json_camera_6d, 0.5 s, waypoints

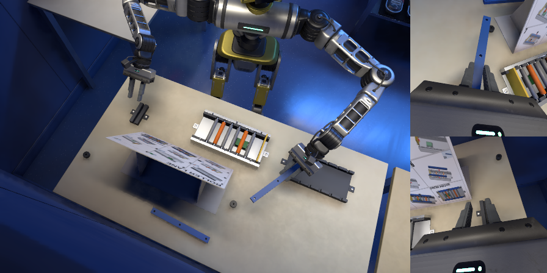R -276 -159 1130, -27 88 39, -93 -35 14, 30. L 298 143 1060, -58 65 49, -57 -75 32, 21. Base. Camera 1979, 1 -40 -92
{"right": {"position": [-0.276, -0.159, 1.130], "rotation": [-0.259, 0.318, -0.912, -0.926, -0.350, 0.141], "gripper": 0.030}, "left": {"position": [0.298, 0.143, 1.060], "rotation": [-0.577, 0.094, -0.811, -0.574, -0.753, 0.321], "gripper": 0.021}, "base": [0.000, 0.000, 0.000]}

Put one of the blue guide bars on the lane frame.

{"right": {"position": [-0.276, -0.158, 1.130], "rotation": [-0.259, 0.318, -0.912, -0.926, -0.350, 0.140], "gripper": 0.030}, "left": {"position": [0.242, 0.022, 1.113], "rotation": [-0.704, -0.266, -0.658, -0.018, -0.920, 0.392], "gripper": 0.000}, "base": [0.000, 0.000, 0.000]}
